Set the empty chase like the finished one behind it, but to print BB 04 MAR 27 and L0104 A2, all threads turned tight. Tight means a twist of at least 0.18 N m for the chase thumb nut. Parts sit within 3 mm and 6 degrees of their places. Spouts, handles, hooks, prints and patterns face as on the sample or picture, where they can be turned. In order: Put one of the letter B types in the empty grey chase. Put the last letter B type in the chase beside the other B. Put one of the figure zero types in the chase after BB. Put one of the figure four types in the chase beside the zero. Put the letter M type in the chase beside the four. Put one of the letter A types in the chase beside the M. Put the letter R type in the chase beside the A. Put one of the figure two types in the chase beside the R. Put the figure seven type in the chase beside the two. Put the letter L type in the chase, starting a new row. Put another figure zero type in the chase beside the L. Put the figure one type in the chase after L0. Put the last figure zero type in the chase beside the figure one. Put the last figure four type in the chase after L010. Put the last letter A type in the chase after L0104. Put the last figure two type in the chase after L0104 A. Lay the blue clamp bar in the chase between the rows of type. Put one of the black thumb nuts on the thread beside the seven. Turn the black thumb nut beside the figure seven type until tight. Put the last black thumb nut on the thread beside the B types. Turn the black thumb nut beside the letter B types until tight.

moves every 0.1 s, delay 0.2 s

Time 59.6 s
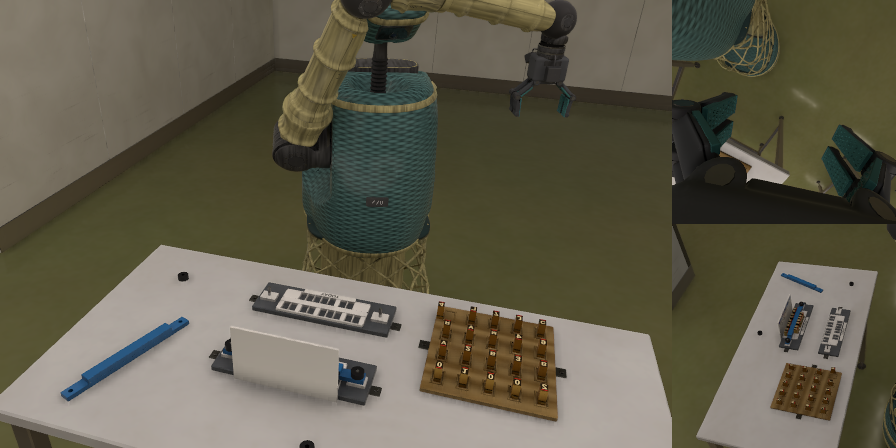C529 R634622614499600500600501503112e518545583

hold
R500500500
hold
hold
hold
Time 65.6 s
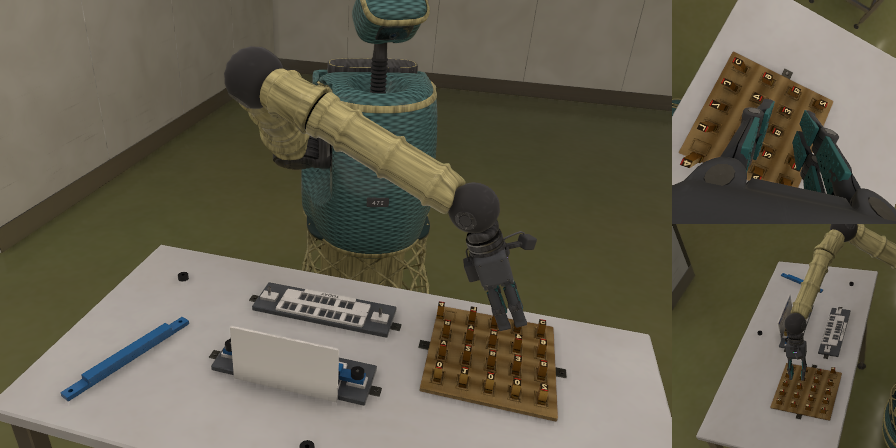C529 R587674474540591494485500401037e465579533

R499518500499504499500e506498501
R500515500500502500500
R500510500
R501505500
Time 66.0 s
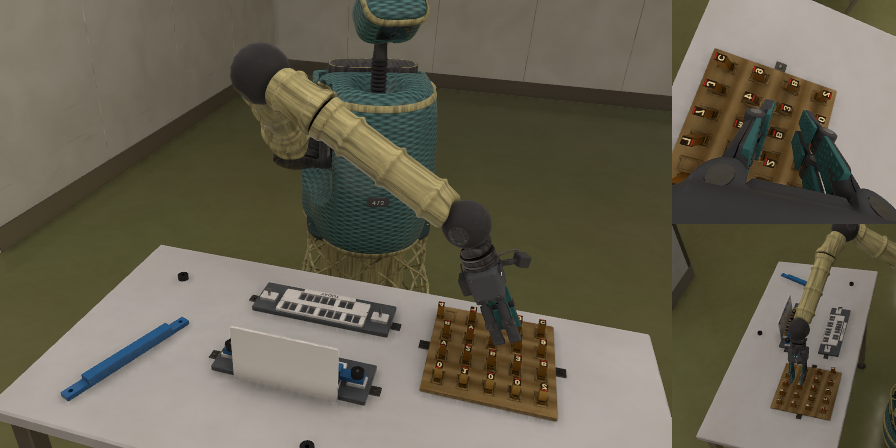C529 R586682473541591489475500403034e467578534

hold
hold
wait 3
R500505500
R500510499500501500500
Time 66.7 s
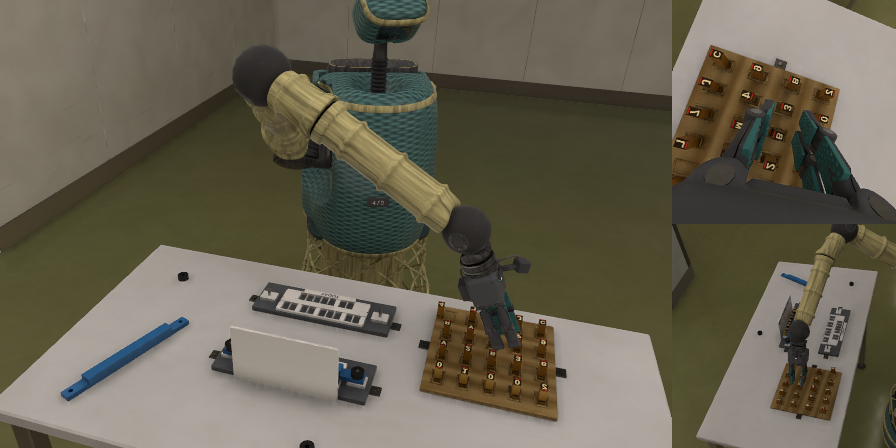C529 R586684473541591489474500403034e468579533

R500511499
R499509499500501500500
R499509500
R500510500
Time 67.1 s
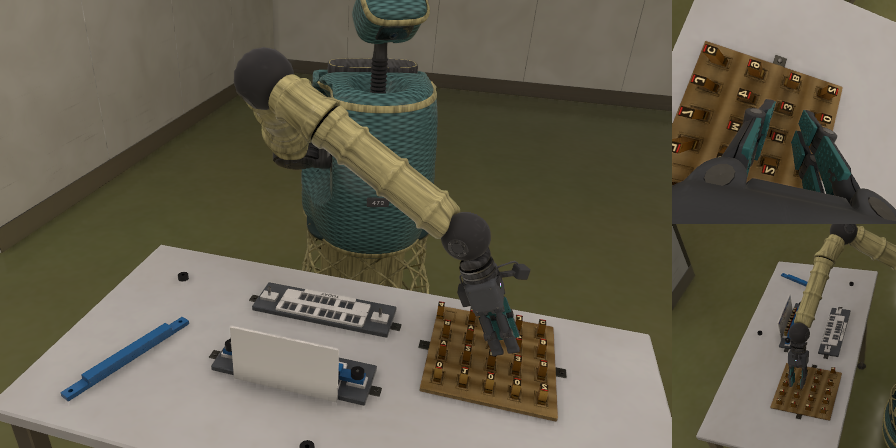C529 R586688473541591489473500404034e469580533

R501510500
R500508500
R500506501
R500504501
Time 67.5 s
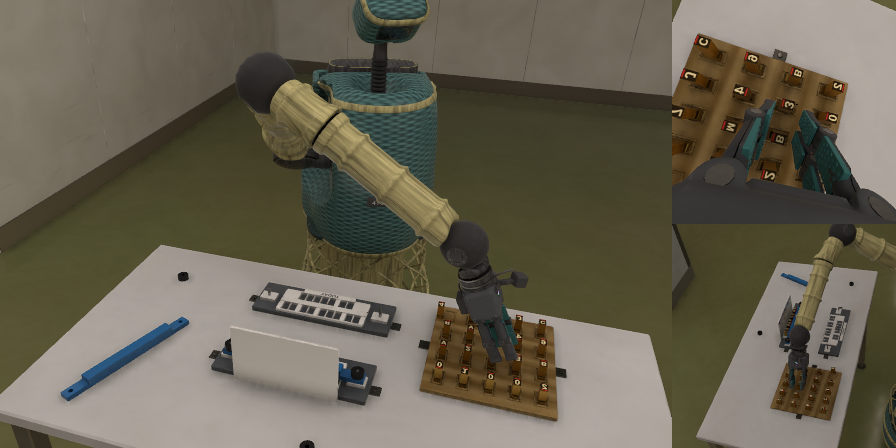C529 R586692473541591489473500404034e470581531

hold
hold
R500500500500500500466
hold
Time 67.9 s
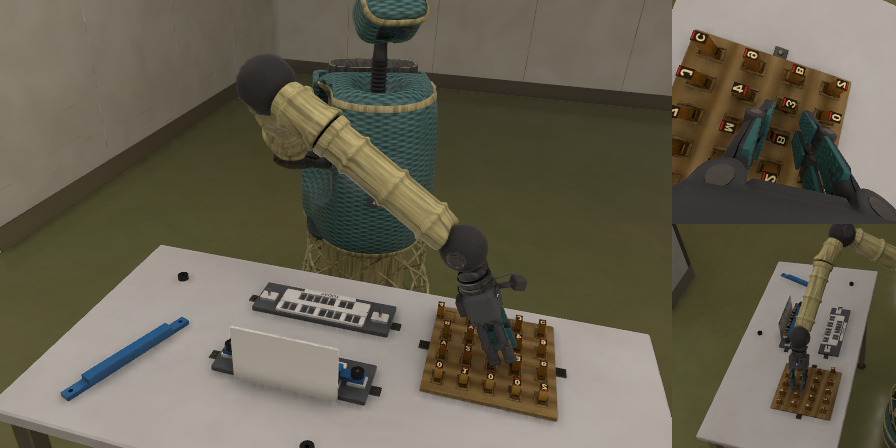C529 R586694473541591489473500404034e470582531

hold
hold
hold
hold
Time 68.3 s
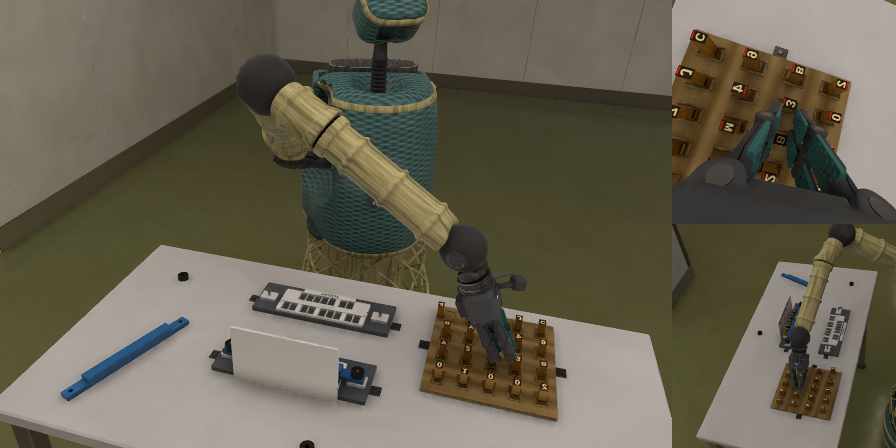C529 R586694473541591489473500404018e470582531

R500493500
R500485500e499491506
R500474501e497487509
R499469502
R495477503
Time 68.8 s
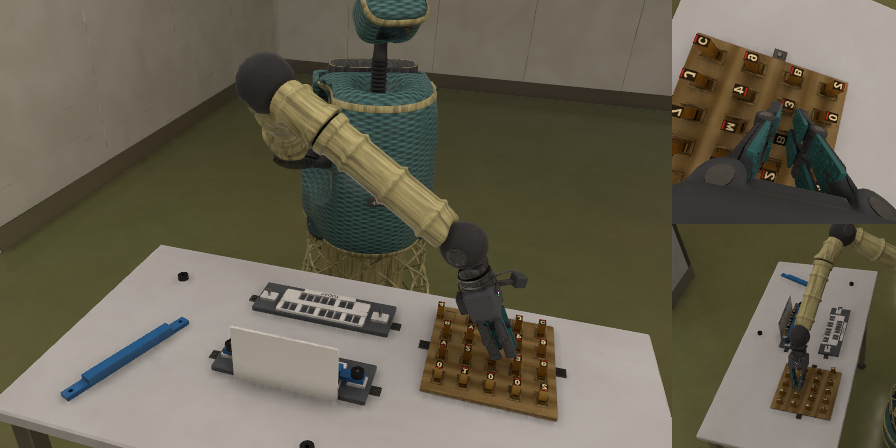C529 R586691473541591489473500404018e470581532

R489488504
R482496507
R475498510
R466500514
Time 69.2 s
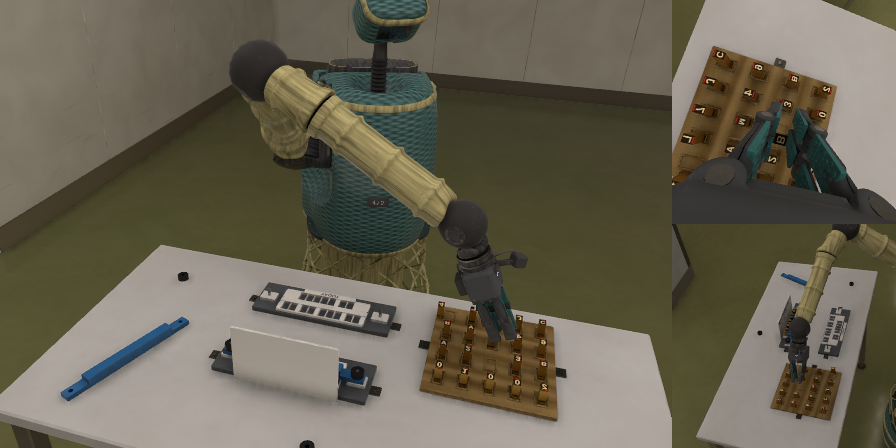C529 R584682474541591488473500404018e466576535

R458500516e464489516
R451500519
R447499521
R443500523500499501500e449494524
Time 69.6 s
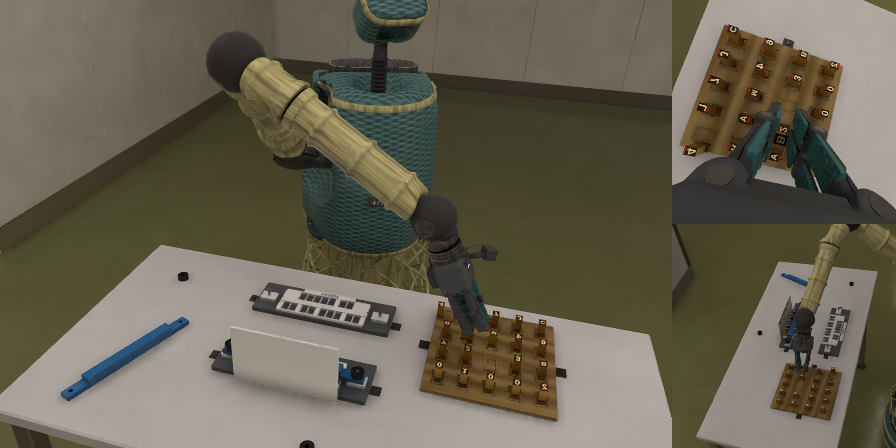C529 R570682479541590488472500404018e453573540

R440500524e447495528
R439500525e445499530
R439500524e444503532
R439500523e444506535
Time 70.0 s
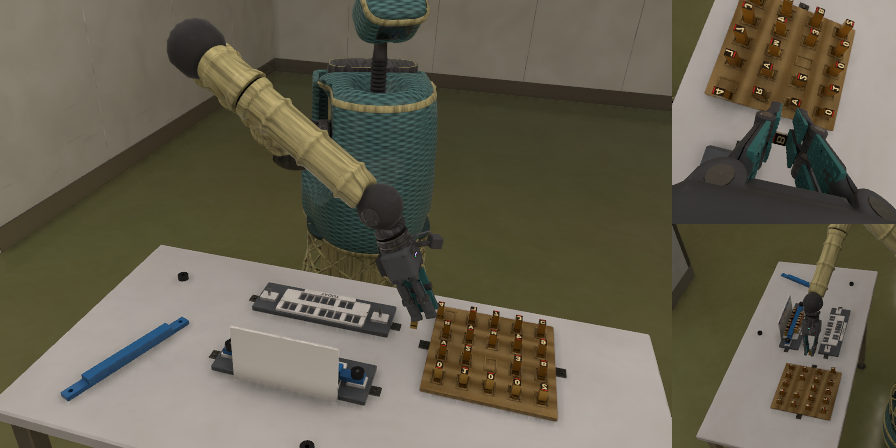C529 R546681489541590488473499404018e432570551

R438500524e443509538
R439500524e443513540
R440500523e445517542
R444500522501499501500e450519542
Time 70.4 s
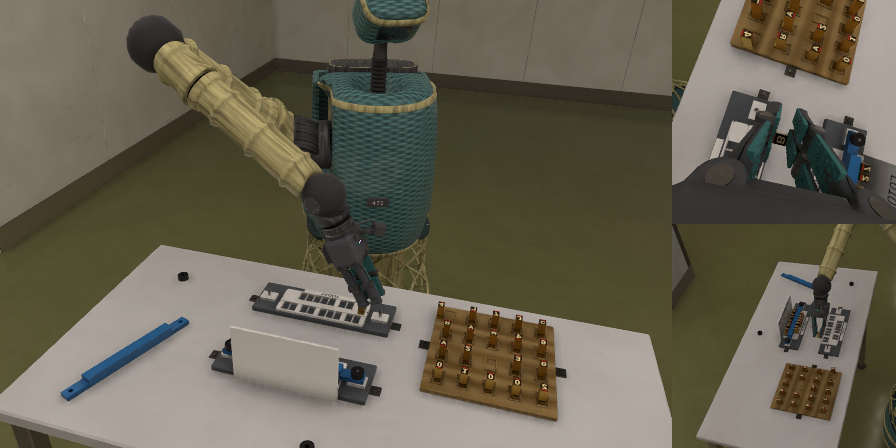C529 R519681500541590488473500404018e407572567

R450500520e455521540
R457500517e463520536
R465501513500500501500e471518531
R474501509e479515523
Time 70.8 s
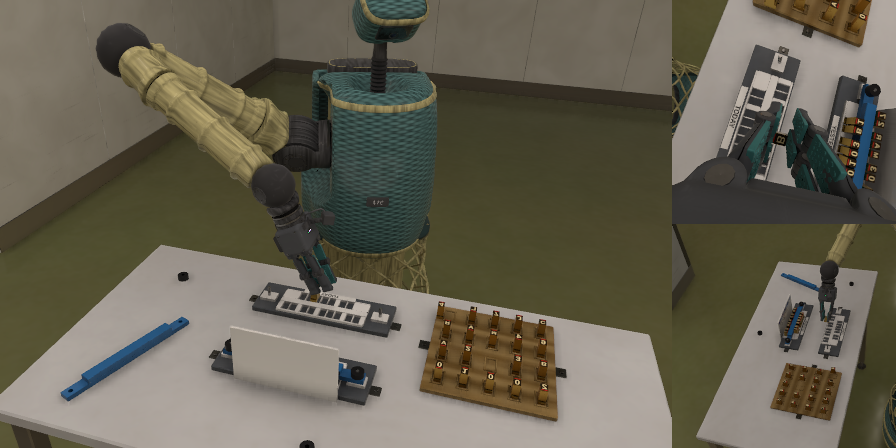C529 R495681510542590489474500404018e384581585

R481502507e486511515
R488506504e491507508
R493511502e495506502
R497512501e499504498
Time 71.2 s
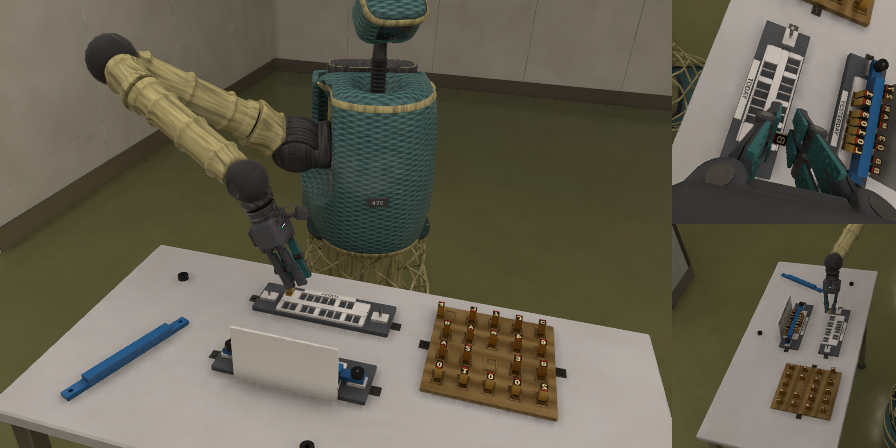C529 R483682515541590488474500404018e374588596

R499510500e500502497
R500509500e501501496
R500509500e501501496
R500507500e501500497
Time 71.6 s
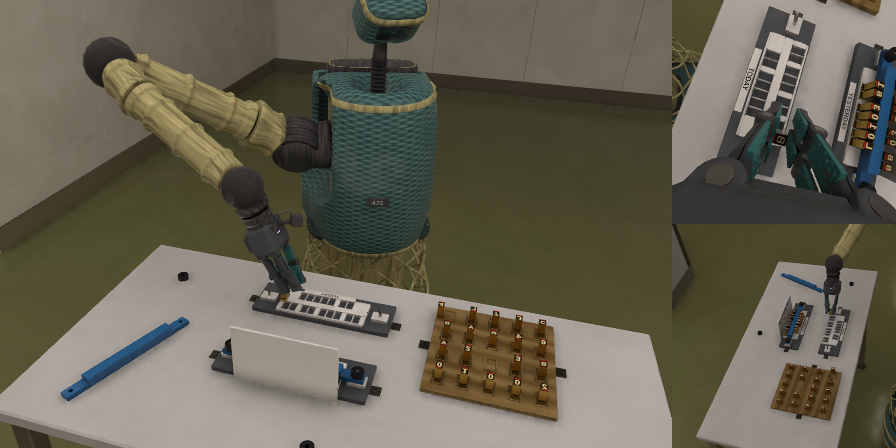C529 R481687515541591489474500403018e373590596

R501505500
hold
hold
hold
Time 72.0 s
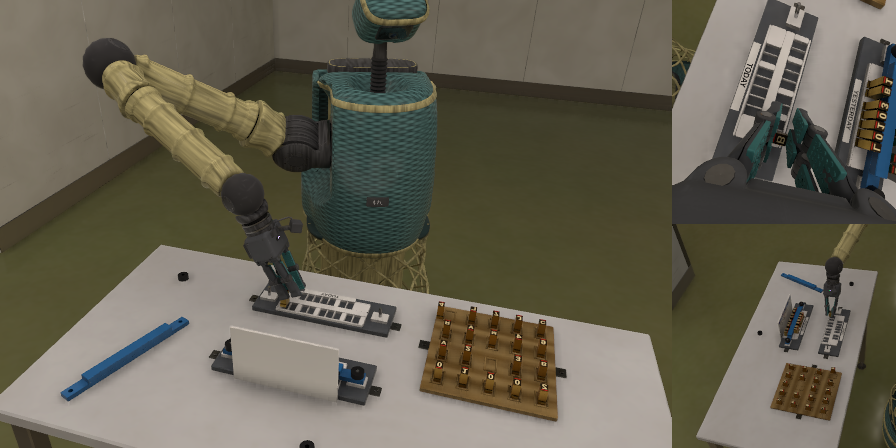C529 R481690515541591489474500404018e373590594

hold
hold
R500501503
R501503506500501500500
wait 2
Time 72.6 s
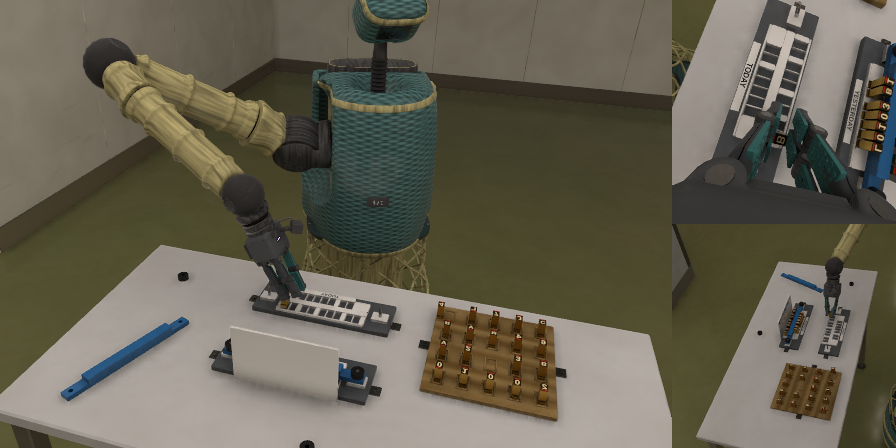C529 R481690516541591489474500404018e373590594

R500500500
hold
hold
hold
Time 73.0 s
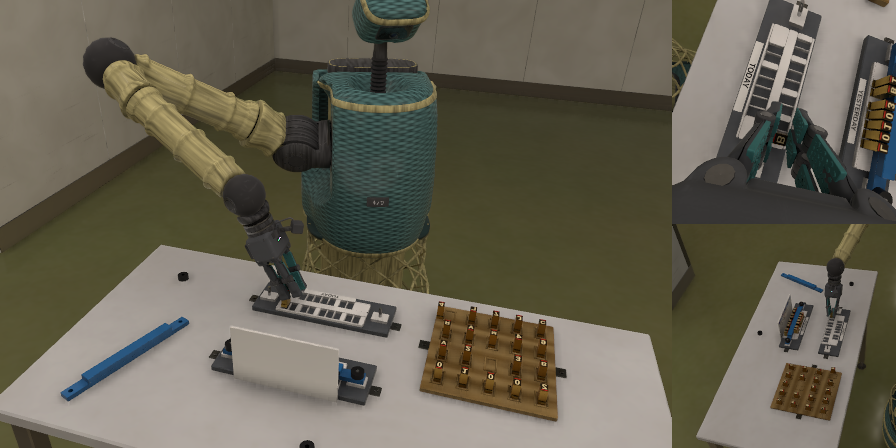C529 R481691517541591488473500404018e373590595

R500500500500501500500
R500501500
R500502501
R501503500
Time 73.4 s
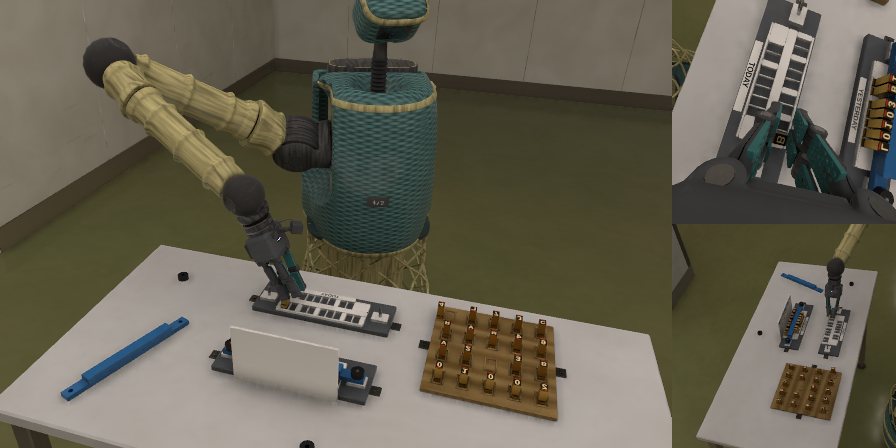C529 R481691517541591488472500404018e373590595

R501504500
R500505500
R500503500
R500503499
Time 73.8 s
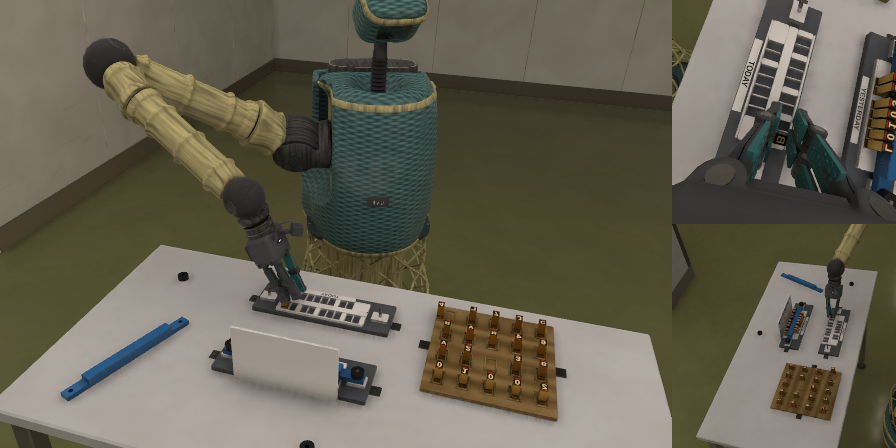C529 R481693517541590488472500404018e373590594

hold
hold
R499503500500501500513
hold
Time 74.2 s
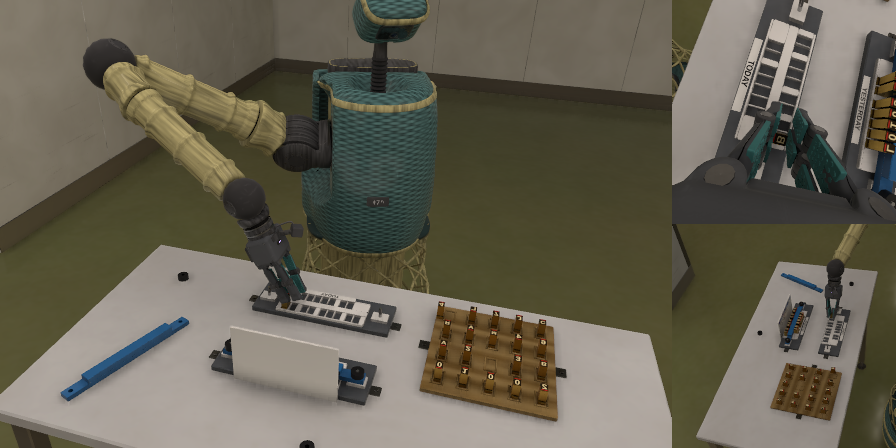C529 R481693517541591488472500404018e373591594

hold
R501499500
R501496500
R501491500
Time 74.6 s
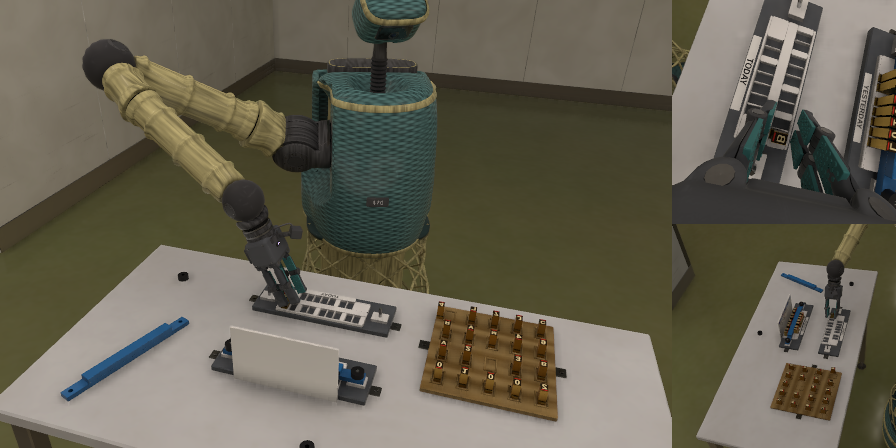C529 R481694517541591488471501404031e373591594

R501484500
R503477500
R507478498
R512486496
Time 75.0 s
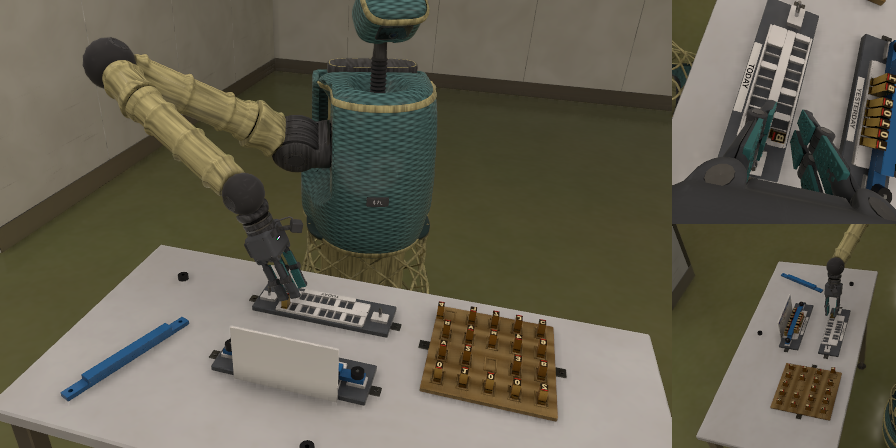C529 R481689517541591488471500404031e373590595

R520494492500499500500
R527499490e525481476
R535500487e532478470
R542499484
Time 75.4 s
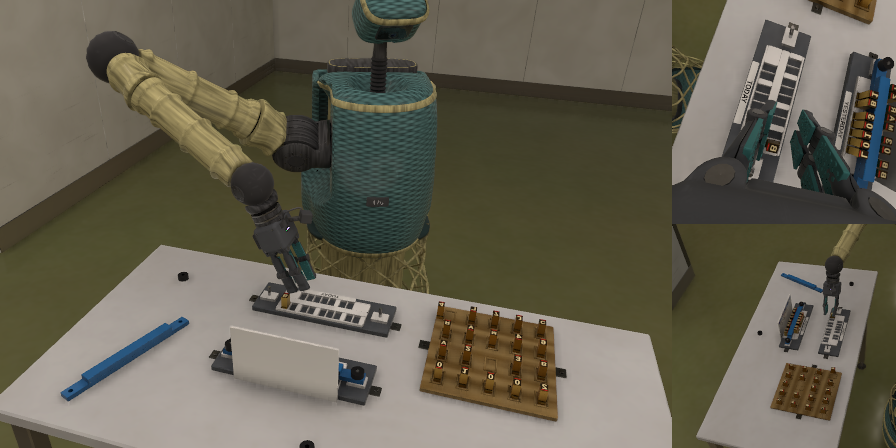C529 R488684514541591488472500404031e376586593

R548499482
R552500480
R557500479e553483459
R559499478e555485461
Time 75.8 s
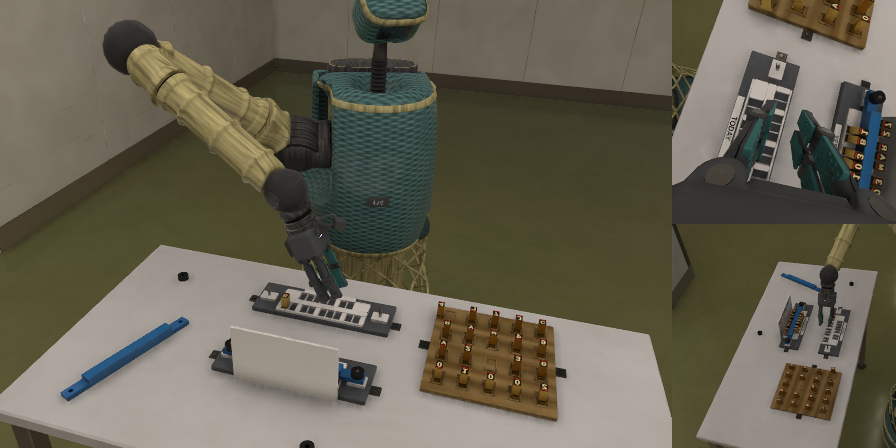C529 R506684507540591489472500404031e392577578

R560499477e555490462
R560499477e555494465
R560499477e554498467
R561499477e554501469
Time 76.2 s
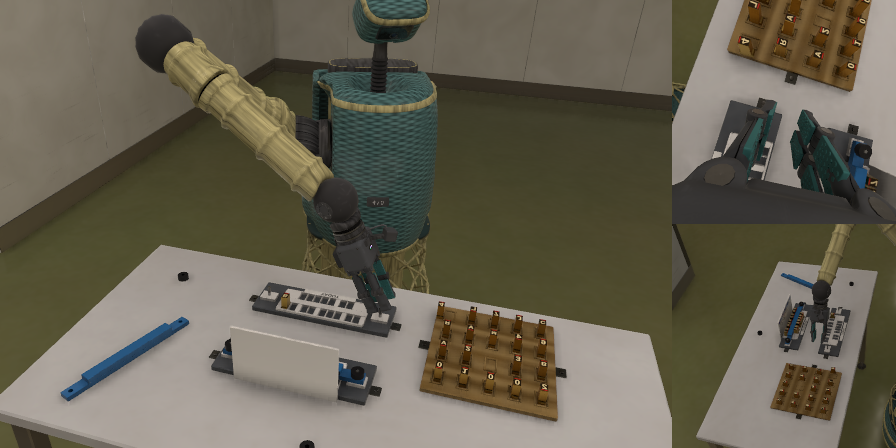C529 R528684498540591489472500404031e416571560

R560499477499499499500e553503472
R560499477
R559499476499500500503
R559499476e553511478
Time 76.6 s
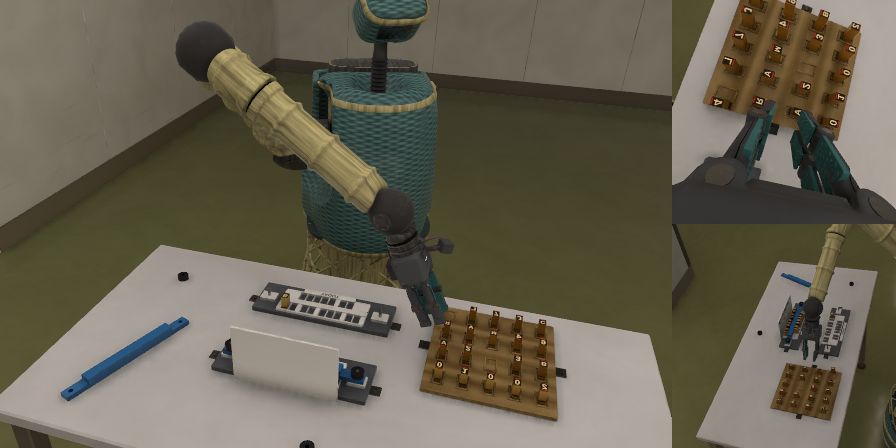C529 R557684487540591489473500404031e439571547

R559499477e551512480
R558499478e550514482
R553500479499500499500e546515485
R548500481e541516488
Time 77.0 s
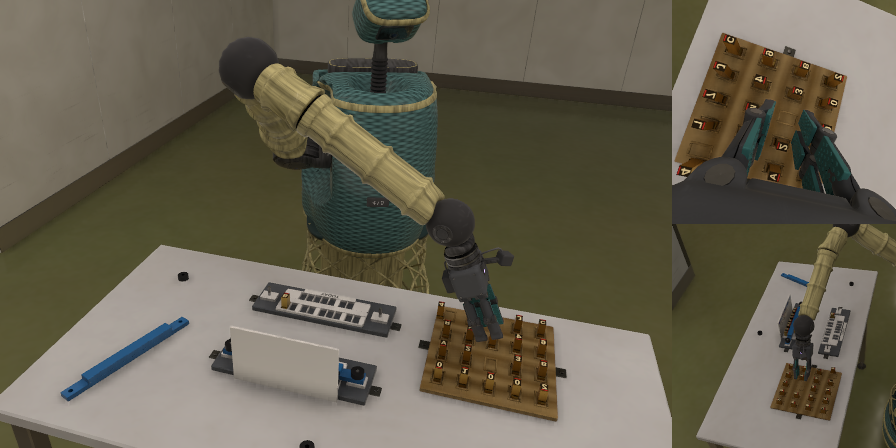C529 R583684477540591489473500404034e462576536

R540501483e535515490
R532503486e529513492
R523505490e522511494
R517504493e516508496
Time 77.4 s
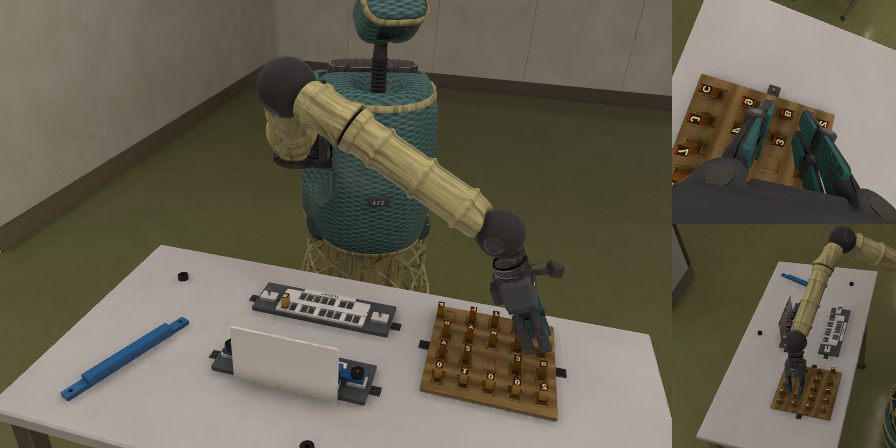C529 R602685469540591489473500404034e480583530

R511503495e511506497
R506503497e506504498
R503503498e503503499
R501502499e502501499
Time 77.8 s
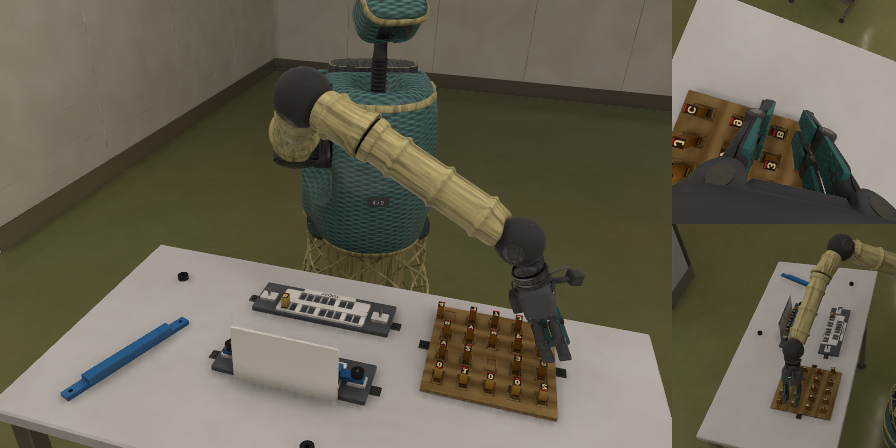C529 R609686466540591489473500404034e488587528

R500501500e501500500
hold
hold
hold
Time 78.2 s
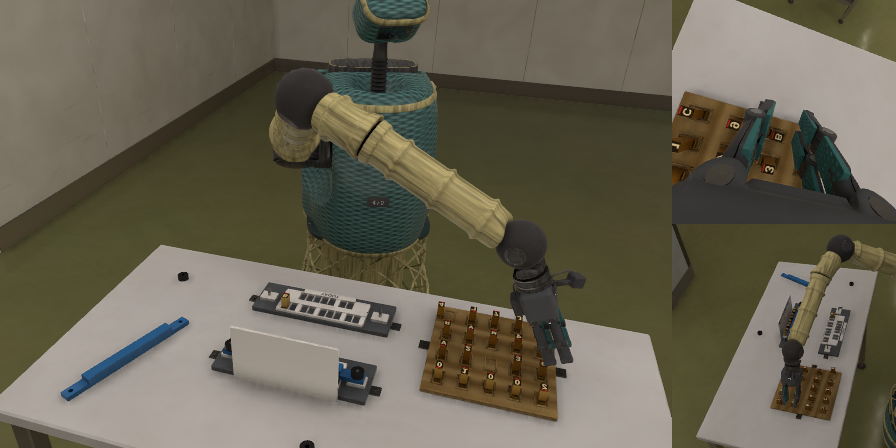C529 R609687466541591488473500404034e489588528

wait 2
R500503500
R500506500501501500500
R500509500
R500510500
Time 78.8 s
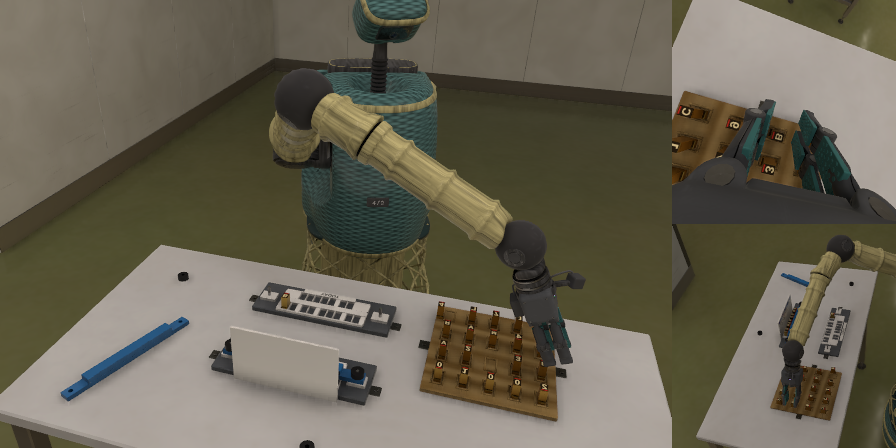C529 R609688466541591488473500404034e489588528

R500510500
R500509500
R500506500
R500504501
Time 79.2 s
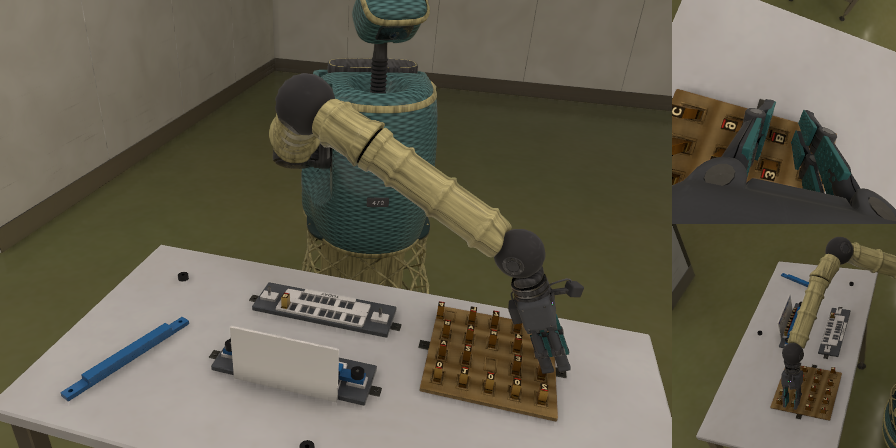C529 R609692466541591489472501404034e489590526

hold
R501500500
R501499500499500500466
hold
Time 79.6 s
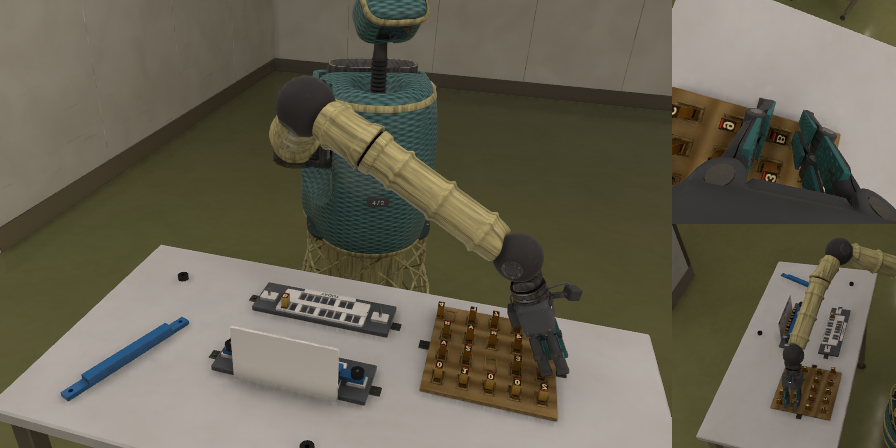C529 R609694466541591489472500404034e489591526

hold
hold
hold
hold
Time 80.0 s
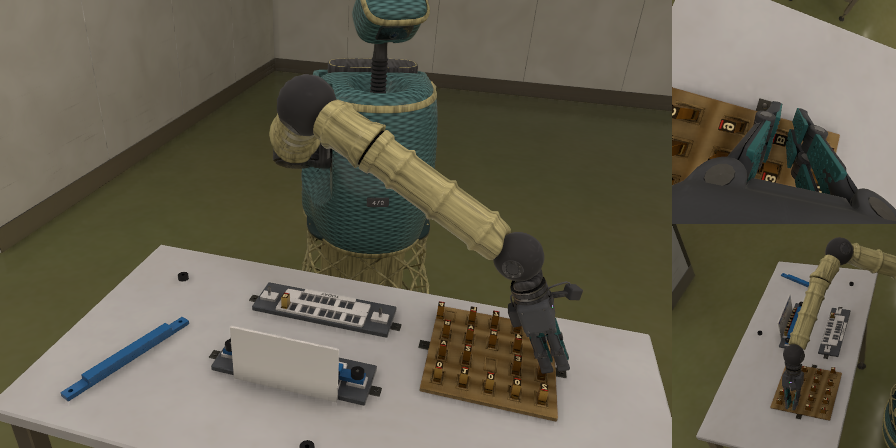C529 R609694466541591488473500404018e490590526

R500493500e500495503
R500484500e499491505
R499474500e496489506
R498470501e493488507
R494476503501500500500e491489506
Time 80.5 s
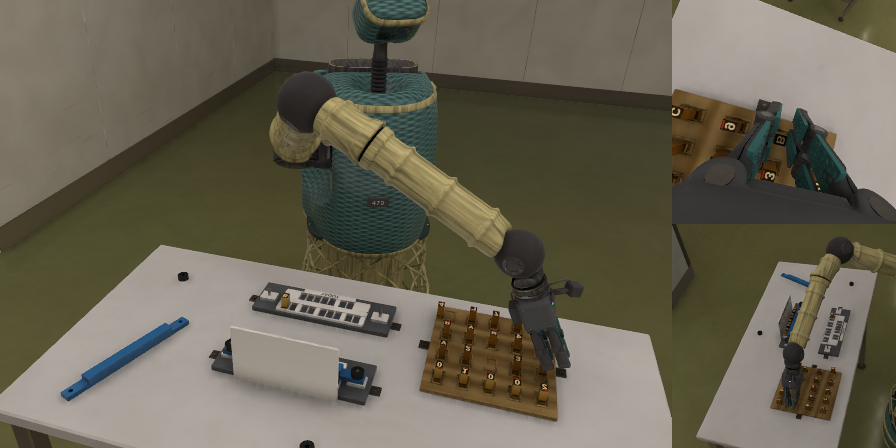C529 R609691466541591488472500404018e490588527

R489487505
R481496508
R472499510
R463500515
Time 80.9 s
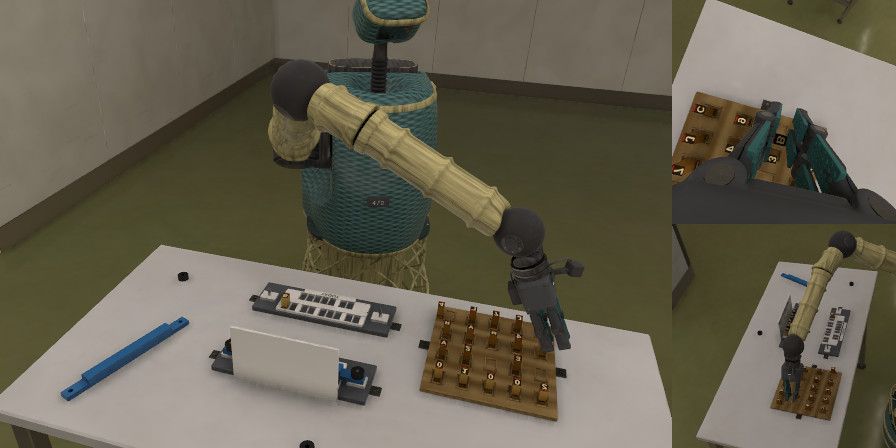C529 R607681467541591489472500404018e486584530

R455500518e461484512
R449499520e456482515
R444499522e451484517
R441500523e447486519
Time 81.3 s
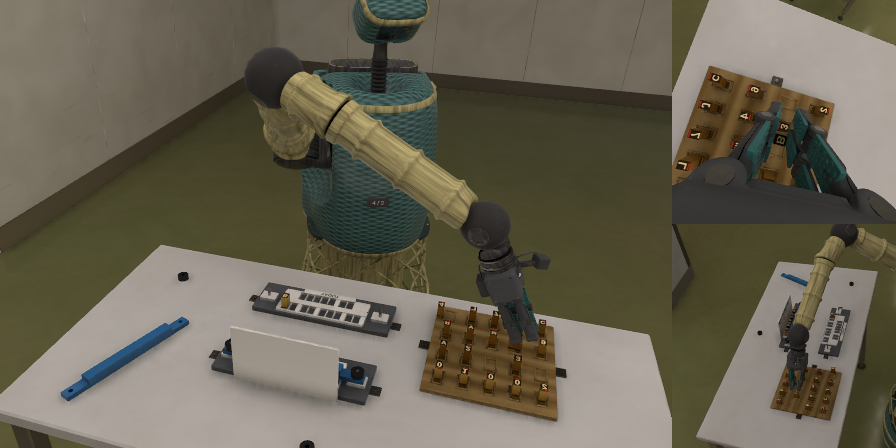C529 R592681473541590488472500404018e472578534

R438500524500499501500e445489521
R438500525e443491524
R437500525e443494526
R437500525e443497528
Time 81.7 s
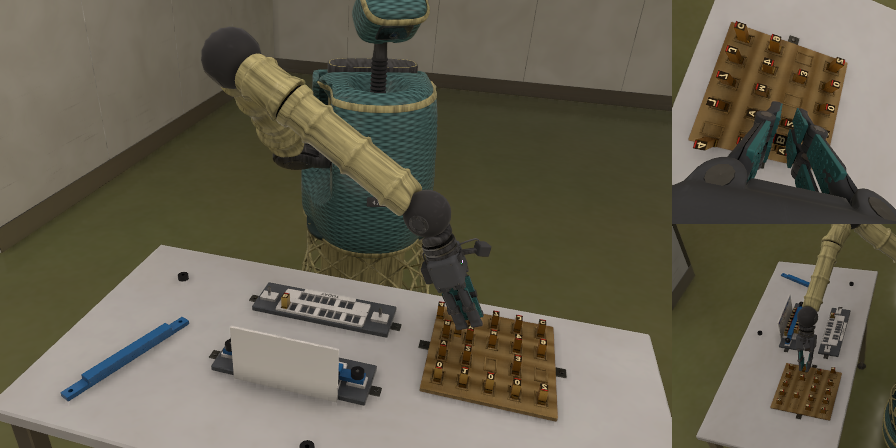C529 R567681483541590488473500404018e450572542

R437500524e442500531
R437500524e443504533
R437500524501499501500e442507536
R438500524e442511538
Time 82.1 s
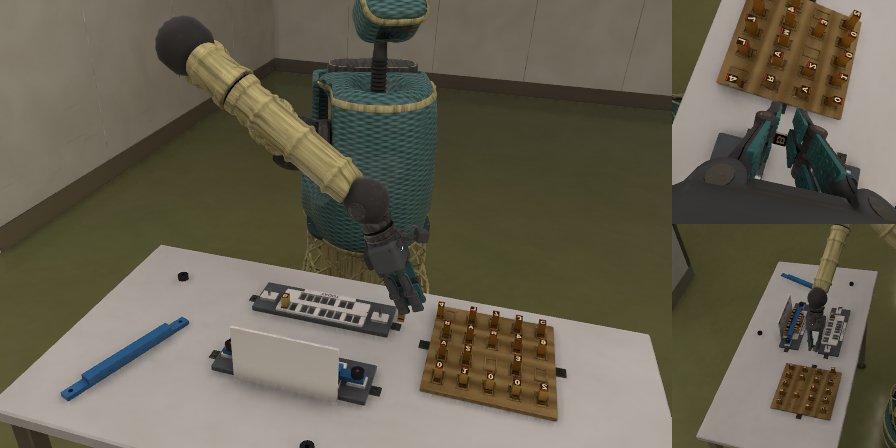C529 R540681494541590488473499404018e425570555

R439500524e443515541
R442500523e446517542
R447500521e451519540
R455500517e460519536
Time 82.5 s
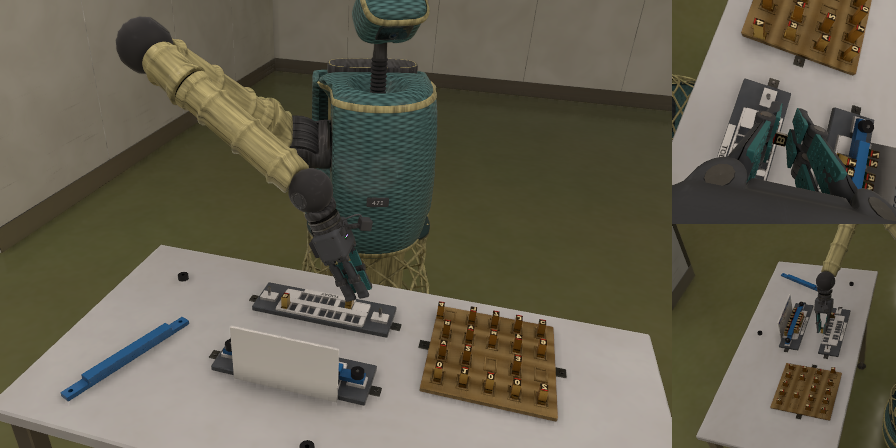C529 R513681505541590489473500404018e400575572

R462501514e467518531
R472501510e476514524
R480502507500499501500e484511516
R487507504e490508509
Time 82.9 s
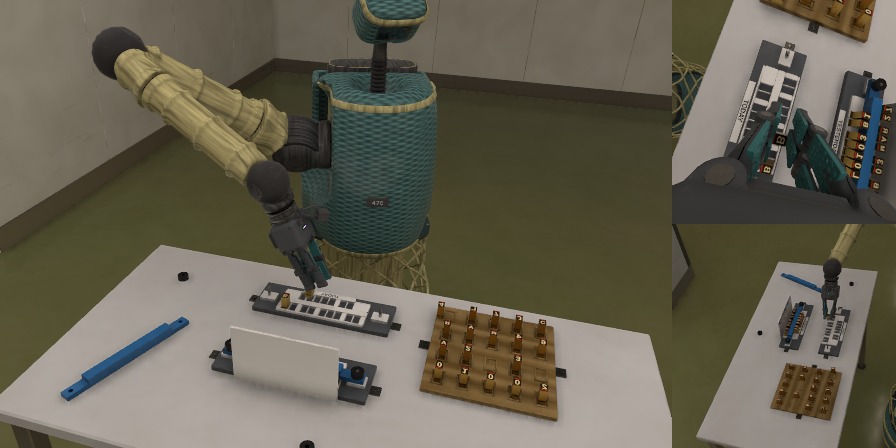C529 R493681513541590489473500404018e381583588

R491511502e494506503
R495513501e498504499
R498512500e500503496
R500511500e501502495
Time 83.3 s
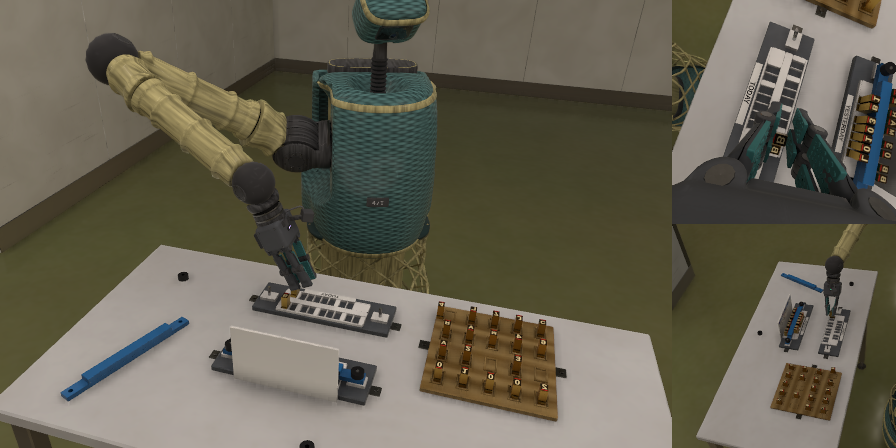C529 R486684515541591489474500403018e376588593

R500510501e500501497
R500508501e500501498
R500505500e500501498
R500502500e500500499
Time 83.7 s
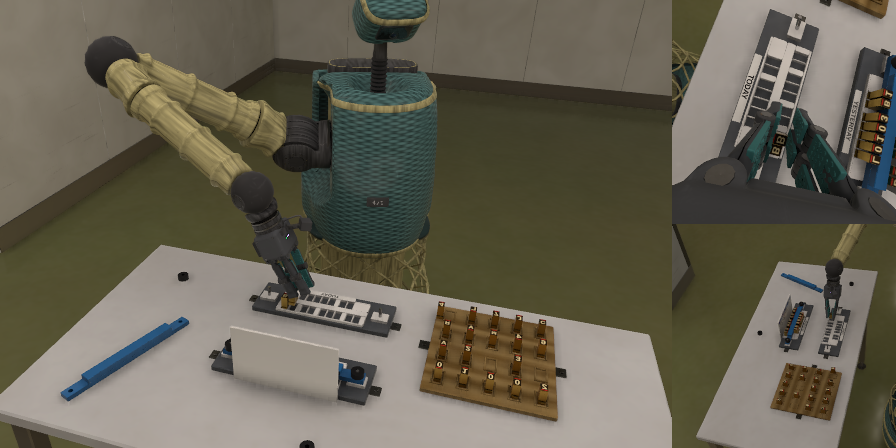C529 R486689516541591489474500403018e376589591

hold
hold
hold
hold
R500501500500502500500
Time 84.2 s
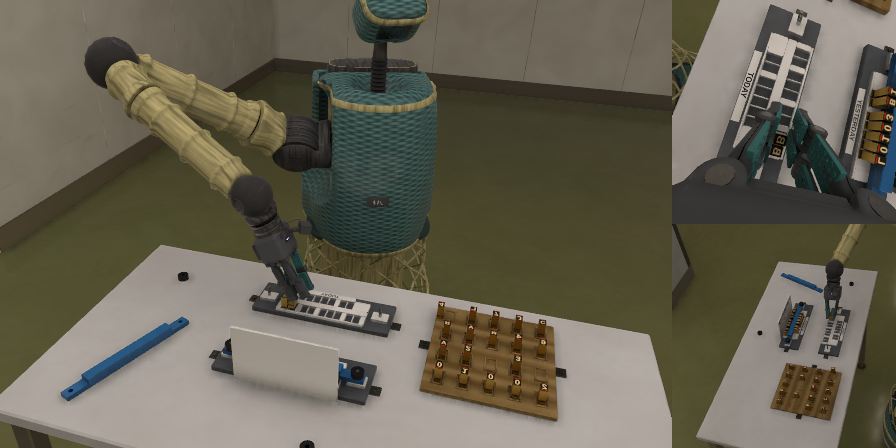C529 R485691516541591489474500403018e376589591

R500502500500503500500
R501503500
R501503500
R500504500
R500504500
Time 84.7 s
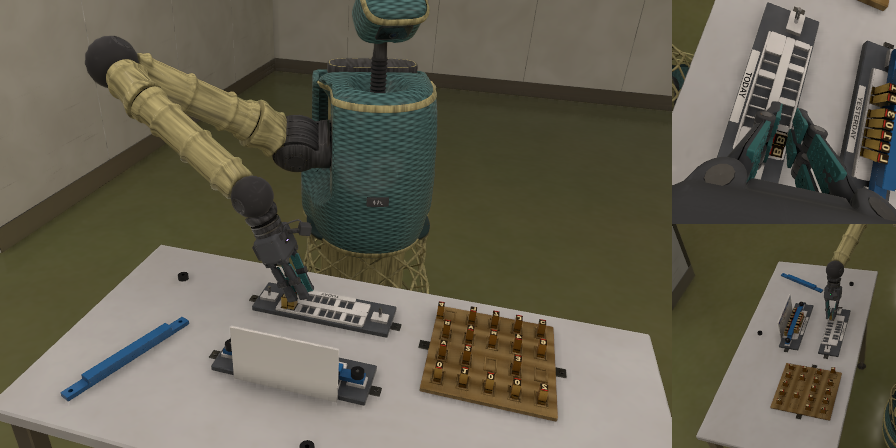C529 R485692516540591488472500404018e376588591

R500504499
hold
hold
R500503499500500500513
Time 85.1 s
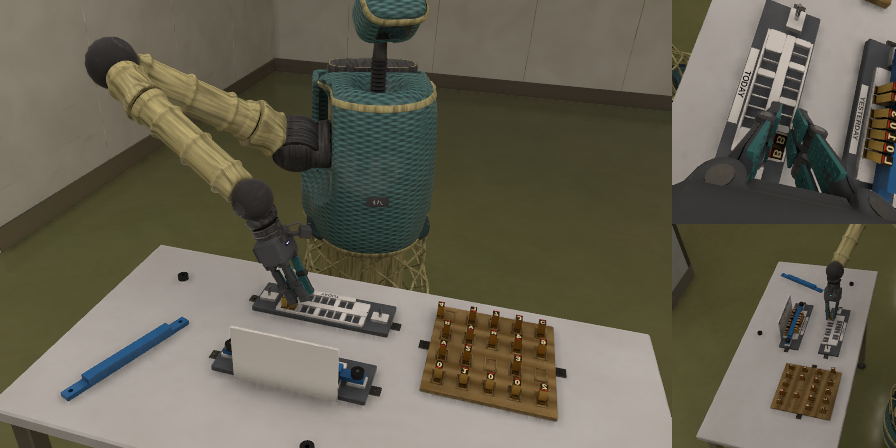C529 R485693515541591488472500404018e376589590

hold
hold
hold
hold
R500501500
